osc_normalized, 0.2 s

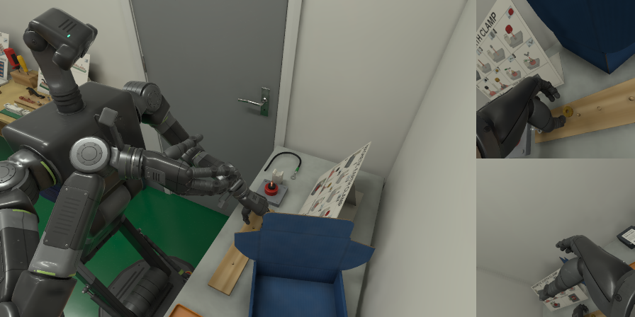R 424 -18 565, 40 90 -13, 90 -42 -14, 96, tips 15 -12 123, 21 106 124, 4 106 125, -13 107 122, -28 104 102. L 431 211 74, 1 0 -100, -98 -17 -1, 40, tips 15 -19 124, 23 -74 125, 6 -74 125, -10 -40 67, -21 -39 60. Base. Camera 678 -413 962, -34 67 -66, 89 45 0

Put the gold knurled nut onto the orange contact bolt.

[-0.002, 0.002, 0.001, 0.000, 0.000, 0.000, -1.00, 0.000, 0.000, 0.000, 0.000, 0.000, 0.000, 0.000, 0.000, 0.000, 0.000, 0.000, 0.000, 0.000, 0.000, 0.000, -0.003, 0.002, -0.031, 0.003, 0.011, 0.003, 0.17, 0.000, 0.000, 0.000, 0.000, 0.000, 0.000, 0.000, 0.000, 0.000, 0.000, 0.000, 0.000, 0.000, 0.000, 0.000, 0.000, 0.000, 0.000]
